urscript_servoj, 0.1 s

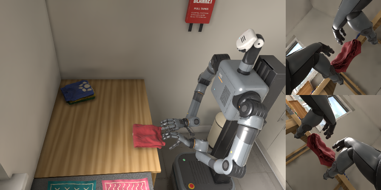R joints -5 36 -65 89 -108 -62 118, 393 -57 -1, 87 -1 -50, 47 33 82, 91, tips 16 -7 123, 29 101 125, 6 101 125, -17 101 121. L joints 18 40 -93 89 -85 -82 116, 398 53 3, 87 0 -50, -47 32 -82, 91, tips 16 8 123, 29 -100 125, 6 -100 125, -17 -100 121. Torso joints 638. Base. Camera 742 921 1156, -13 -75 -65, -99 11 8
servoj([-0.0860, 0.6309, -1.1259, 1.5599, -1.8847, -1.0753, 2.0643]) # right
rq_move(12) # right
set_thumb([0.016, -0.007, 0.123]) # right
set_index([0.029, 0.101, 0.125]) # right
set_middle([0.006, 0.101, 0.125]) # right
set_ring([-0.017, 0.101, 0.121]) # right
servoj([0.3217, 0.6958, -1.6281, 1.5606, -1.4756, -1.4234, 2.0241]) # left
rq_move(12) # left
set_thumb([0.016, 0.008, 0.123]) # left
set_index([0.029, -0.100, 0.125]) # left
set_middle([0.006, -0.100, 0.125]) # left
set_ring([-0.017, -0.100, 0.121]) # left
set_torso([0.638])
set_base([0.000, 0.000, 0.0000])

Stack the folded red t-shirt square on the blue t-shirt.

servoj([-0.0511, 0.6136, -1.1187, 1.5134, -1.8957, -1.0800, 2.0878]) # right
set_thumb([0.017, -0.007, 0.123]) # right
set_ring([-0.018, 0.101, 0.121]) # right
servoj([0.3392, 0.6742, -1.6137, 1.5152, -1.4773, -1.4129, 2.0471]) # left
set_thumb([0.017, 0.007, 0.124]) # left
set_middle([0.006, -0.101, 0.125]) # left
set_ring([-0.018, -0.101, 0.121]) # left
set_base([0.000, 0.000, 0.0001])
